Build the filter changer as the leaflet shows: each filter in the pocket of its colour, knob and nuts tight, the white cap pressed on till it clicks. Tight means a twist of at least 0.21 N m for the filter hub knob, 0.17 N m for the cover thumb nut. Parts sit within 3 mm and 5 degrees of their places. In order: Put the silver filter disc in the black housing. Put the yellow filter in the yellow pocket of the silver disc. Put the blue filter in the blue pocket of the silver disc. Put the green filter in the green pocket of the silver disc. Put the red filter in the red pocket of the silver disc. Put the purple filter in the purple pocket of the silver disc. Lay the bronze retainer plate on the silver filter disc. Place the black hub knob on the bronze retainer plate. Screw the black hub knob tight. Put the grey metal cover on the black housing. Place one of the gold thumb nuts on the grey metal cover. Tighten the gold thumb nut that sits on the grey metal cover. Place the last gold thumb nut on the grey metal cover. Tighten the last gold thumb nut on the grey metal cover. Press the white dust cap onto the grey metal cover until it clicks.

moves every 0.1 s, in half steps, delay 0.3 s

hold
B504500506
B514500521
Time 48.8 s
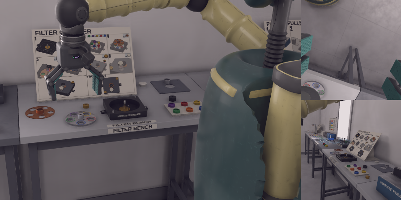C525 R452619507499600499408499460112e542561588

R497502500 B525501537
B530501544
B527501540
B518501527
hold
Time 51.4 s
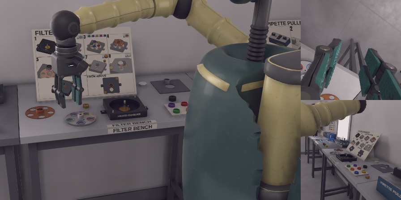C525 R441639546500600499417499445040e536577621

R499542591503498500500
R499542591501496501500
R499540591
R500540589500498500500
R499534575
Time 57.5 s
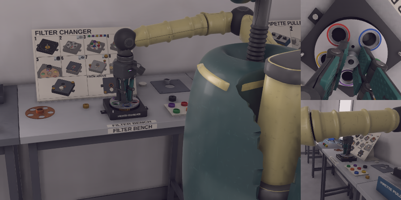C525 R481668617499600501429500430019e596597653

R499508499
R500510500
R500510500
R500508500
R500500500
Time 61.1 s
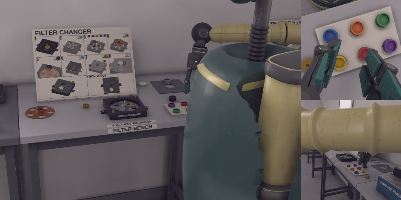C525 R553664634489596473405499532042e679606638

hold
R501514499
R504528498
R506536497
R503536497
R500530497
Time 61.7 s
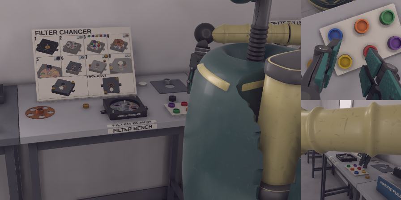C525 R554666634490596473405499532042e680607638

R499520499
R499510499
hold
hold
R499498499500500500480
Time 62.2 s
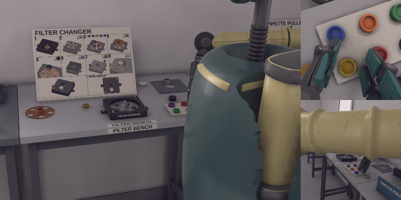C525 R554674634490596473405499532042e680609638

hold
R500500500
hold
hold
hold
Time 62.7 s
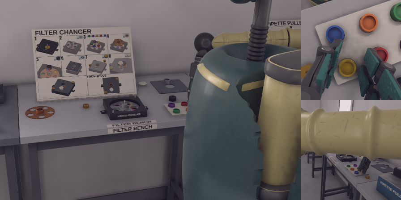C525 R554674634490596473405499532027e680609638

R499486499500500500495
R499468499
R491452498
R479444497
R449454494e450484525
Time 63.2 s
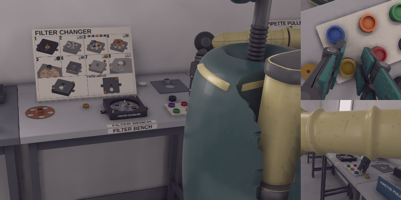C525 R554670634490596473405499532027e680608638

R420472490e423482538
R403488488e409478541
R400494485e404480537
R400498485e404488534
R400500488e405490530
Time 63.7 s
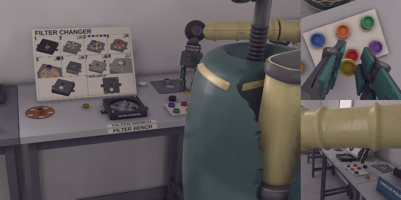C525 R536661631491596472405500532027e665602645

R399500487e402484525
R400502485e400490521
R399500487501502501500
R400500488
R403502488
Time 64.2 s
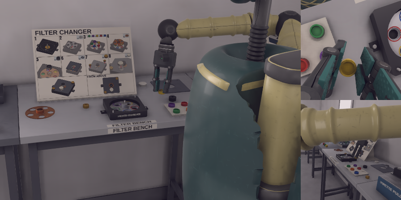C525 R509661627491596472405500532027e637598653

R407508486
R426520490
R449534494
R473538497
R490534499
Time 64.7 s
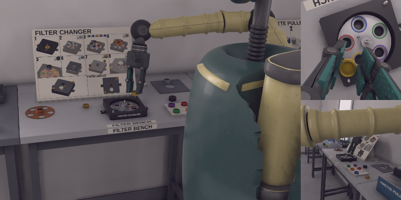C525 R487663624491596473405500532027e611597655

R500518500
hold
R500500500
hold
hold
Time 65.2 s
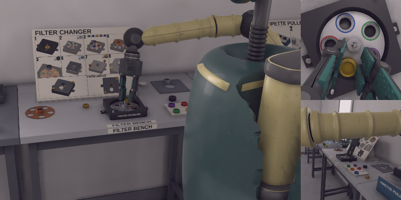C525 R483669624490596473406499533027e608600655

R501504501
R501508501
R500508500
R500506500
R500506500
R500506500
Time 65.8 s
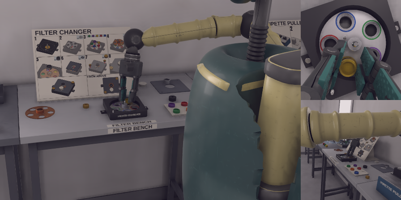C525 R483671624490596473406499533027e608601655

R500506500
R499506499
hold
R500502500
hold
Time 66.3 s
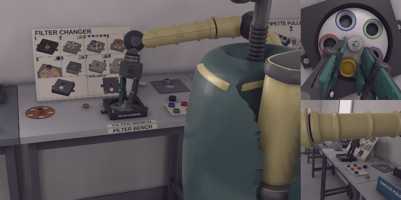C525 R483673624490596473406499533027e608601655

hold
R501500499500500500514
R501500499500500500505
R500498500
R499494499
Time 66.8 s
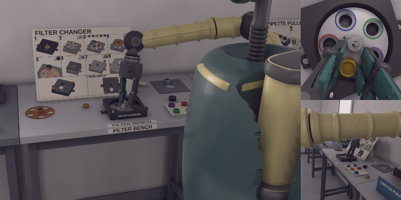C525 R483673624490596473406499533032e608601655

R499480499
R506464500501500499510
R527454500507502498500
R551454500513504495500
R579470502518506492500
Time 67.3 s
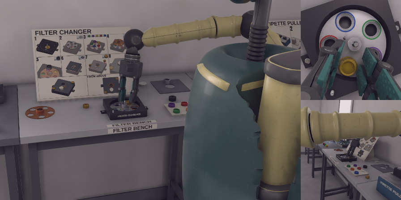C525 R484667624490596474406499533041e608599655

R598490502522506490500e576470491
R609498502524506492500
R609498502522506490500
R609498502522506488500
R608500500522506488500
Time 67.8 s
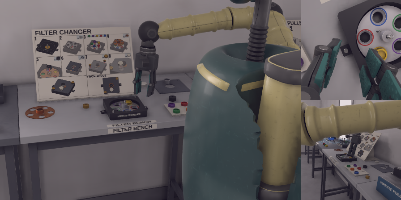C525 R506662625494599491407498537042e627590652

R609500502525508487500e577488481
R609498502523508486500
R608498500522506488500
R605498500522506488500
R594500501518506489500
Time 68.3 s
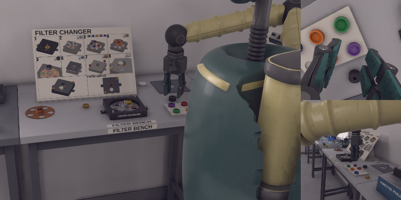C525 R538662625505599514410498544042e648585647

R578504500512504489500
R557508500507502493500e540516485
R535512500e531520493
R516510501
hold
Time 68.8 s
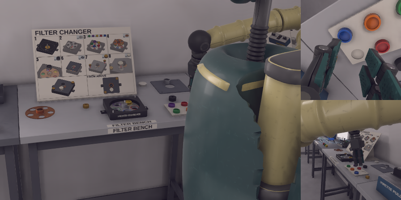C525 R560663625512596526411499547042e666587640

hold
hold
R501514499
R501528499
R500536497
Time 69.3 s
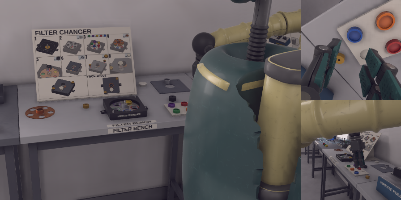C525 R561664626513596526412499547042e668588640

R499536499
R499530499
R500520500
R501508499
R499502499
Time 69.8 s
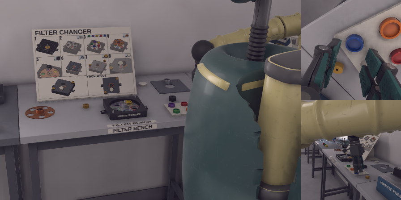C525 R561673625513596526412499547042e667591642

R499500499
hold
R500498500500500500480
hold
R499500499
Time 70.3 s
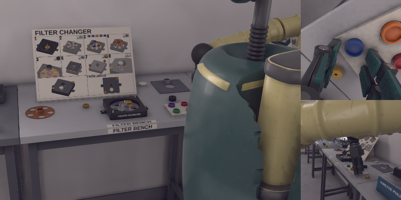C525 R561674625513596526412499547042e667592642

hold
hold
hold
R500484500
R497466500
R487448496500496500500e498480496
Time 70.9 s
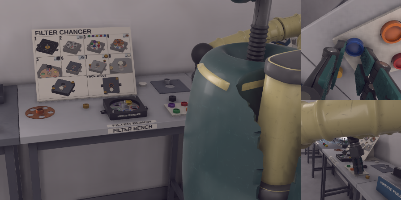C525 R561674625513596526412499547026e666591642

R471442493500490500500
R441454490500480500500
R411474485501472499500
R396490481501470499500e390472530
R393498481500470500500
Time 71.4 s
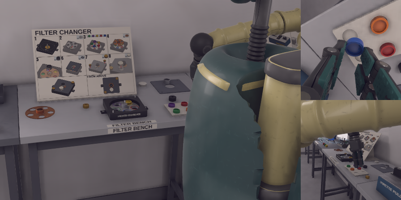C525 R552661624510596527407499537026e662585642

R396500481499470501500
R396500481500470503500
R393500481500470503500e403492512
R393500481499470501500e403500509
R393502481499468501500e405502506
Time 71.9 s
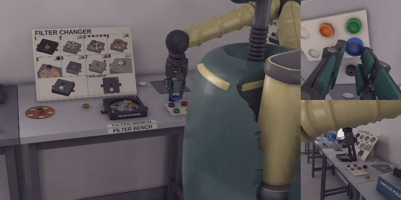C525 R526661619504596529401500512026e631577648

R394502480500468503500e405502500
R396500481501470501500e409502499
R400504482501472501500
R416518486500476503500
R439532490500484503500
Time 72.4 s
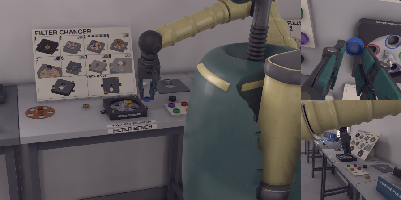C525 R497661613496596529401500483026e604577649

R467538495500492503500
R489536498
R500520500
hold
hold
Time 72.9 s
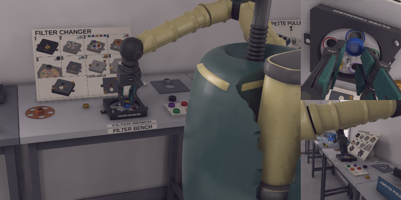C525 R483668611491596528404499471026e591581648

hold
R500502500
R501504499
R501506499
R501506499499498499500
R501506499
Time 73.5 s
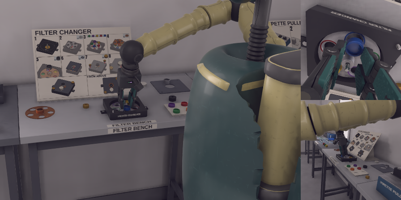C525 R483670611491595528404499471026e591582649

R500506500500500500500
R500506500
R500506500
R500506500
R500506500e500510503
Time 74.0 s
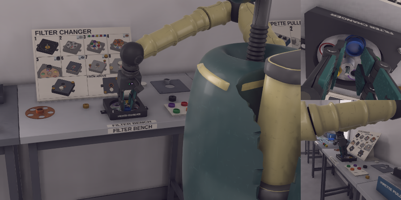C525 R483672611491596528404499471026e591583649

hold
R500502500
R500500500
hold
hold
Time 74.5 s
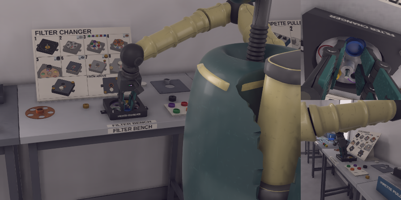C525 R483673611491596528404499471026e591584649

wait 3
R499500499500500500514
R499498499500500500505
R500496500
R500494500
R501480499
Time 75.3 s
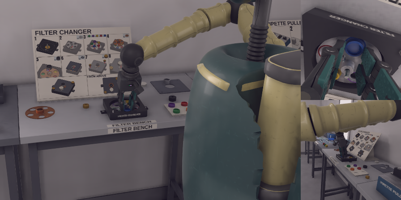C525 R483672611491596528404499471036e591584649

R506466500500504500510
R524458503500520500500
R548460506501538499500
R574474508500554500500
R595492508500566500500e555488502
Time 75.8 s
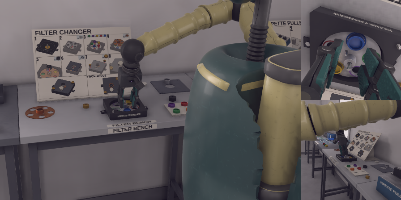C525 R487665611494596528402499481042e593580648

R604500510501570499500e565494505
R605504512500572497500e567500504
R604504510499572499500
R600504509500570500500
R591504507501562499500
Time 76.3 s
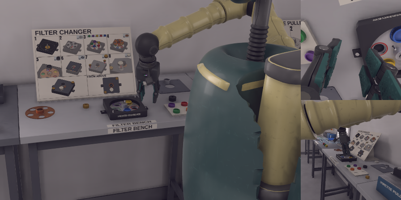C525 R513663614511596527409499542042e609576649

R577502505500552497500
R557502506500540497500
R540502504499528499500
R521500500499514499500
hold
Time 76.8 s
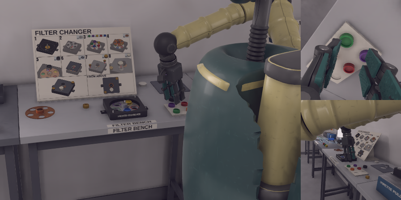C525 R532664616521596519437499578042e628576648

R500500500501502499500
hold
hold
R500514500e497514506
R499530499
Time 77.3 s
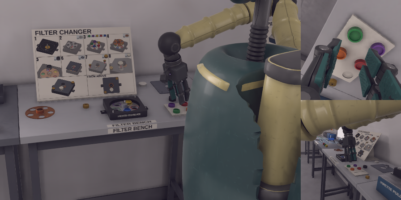C525 R535664616523596517442499582042e630576648

R499538499
R500536500
R501528499
R500522497
R499510499
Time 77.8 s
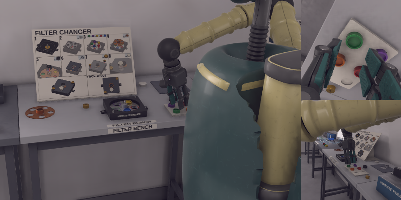C525 R535672616523596517442499582042e628580649

hold
hold
R500500500500500500480
hold
hold
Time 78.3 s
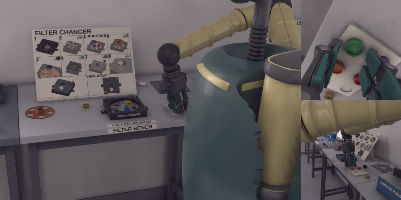C525 R535674616523596517442499582042e628581650

hold
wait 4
R500486500
R497468500
R490452499e505482494
R480446498
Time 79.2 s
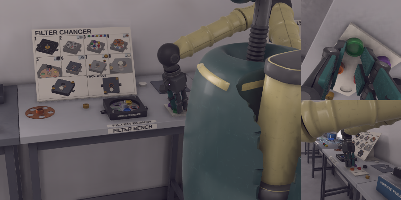C525 R535673616523596517442499582026e628581650

R450456498
R423472495
R405486495
R401496496e404498499
R401500496
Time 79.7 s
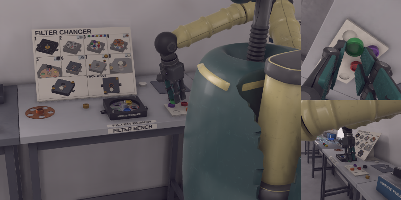C525 R528662616523596517442499582026e620575648

R399500495
R399500495
R402502495
R404504496e413512486
R406506496e419516486
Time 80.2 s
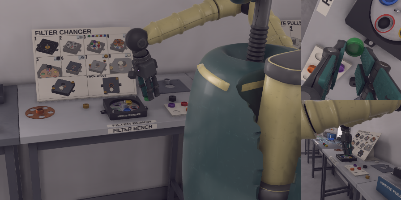C525 R501661614524596517443500582026e593574646

R425520497
R448532498
R474538498
R492532500
R500518500
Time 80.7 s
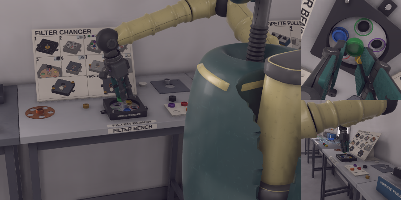C525 R476665613524596517443500582026e572578642

hold
hold
hold
R501502499
R501506499
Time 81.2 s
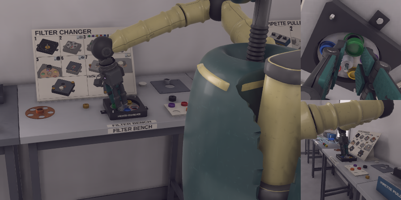C525 R475669613523596517442499582026e571580643

R503508500
R503506500
R501506499
R501506499
R500506500
R500506500
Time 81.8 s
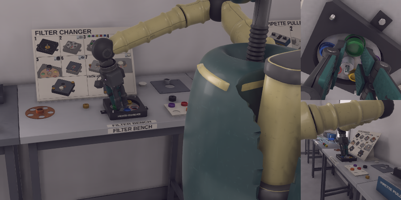C525 R476671613523596517442499582026e571581643

R500506500
R500506500
R500504500
R500500500
hold
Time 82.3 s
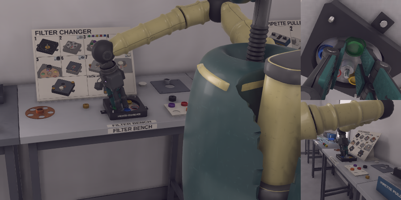C525 R476673613523596517442500582026e570582643

hold
hold
hold
hold
R500498500500500500514
R500498500500500500505
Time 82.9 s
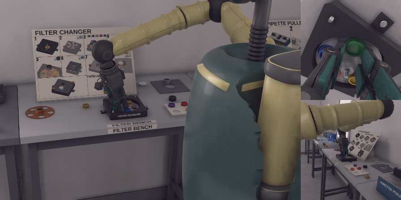C525 R476673613523596517442499582026e570582643

R500498500
R499494499
R500480500
R504466501500500500510
R523456505496506504500
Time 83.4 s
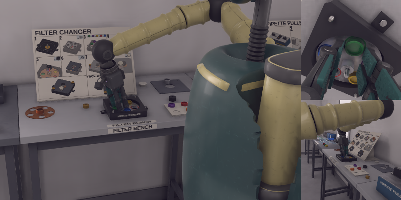C525 R476672613523596517442499582032e571581643

R542456511492514512500
R566470519490522518500
R582488523488526522500
R589500524488526522500
R589500524488526522500e647530522
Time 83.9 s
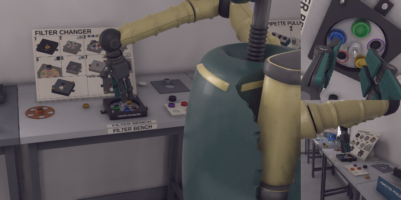C525 R487662616515598509453499588042e586577646

R588500525490526523500
R588500525493526523500
R586500524493526523500
R586500524493526523500
R586500527495526523500e652546475
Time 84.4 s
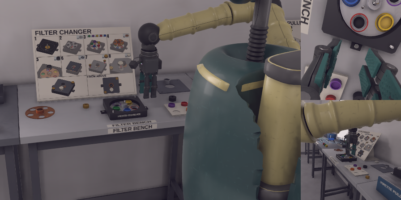C525 R511662623493600500476499597042e626584651

R585500526498526523500
R578502522498522520500
R565502518499516516500
R547508513499508507500
R532512510499504501500
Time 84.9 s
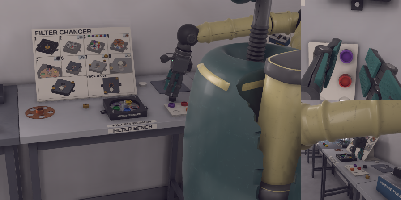C525 R533662630472596500498500600042e666595643

R513508504
R503502500
hold
hold
R500514500
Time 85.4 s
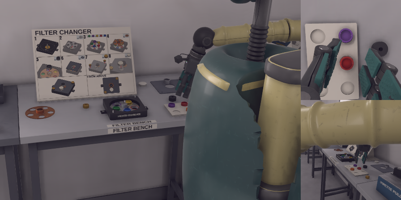C525 R539664632470595500501500600042e676599638

R500528500
R500536500
R500536500
R500528500
R500518500
R500510497
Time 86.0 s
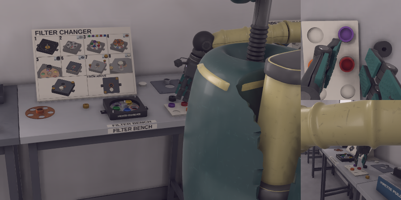C525 R539671632470595500501500600042e676601639

R500504497
hold
R500498500501500501480
hold
hold
